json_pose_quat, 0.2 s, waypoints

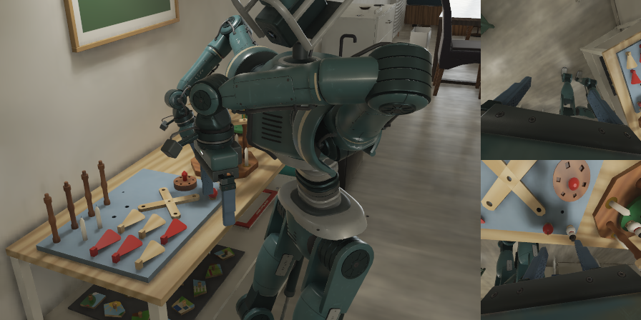R 155 -460 930, -32 14 -94, -40 -92 0, 53. L 328 256 1158, 0 0 -100, 0 -100 0, 110. Base. Camera 562 1007 1613, -32 -85 -42, -93 36 -3
{"right": {"position": [0.155, -0.460, 0.930], "rotation": [0.037, -0.963, 0.202, 0.172], "gripper": 0.053}, "left": {"position": [0.328, 0.256, 1.158], "rotation": [0.000, -1.000, 0.000, 0.000], "gripper": 0.110}, "base": [0.000, 0.000, 0.000]}

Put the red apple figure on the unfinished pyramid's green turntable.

{"right": {"position": [0.144, -0.433, 0.883], "rotation": [0.019, -0.979, 0.102, 0.175]}, "left": {"position": [0.329, 0.256, 1.158]}}
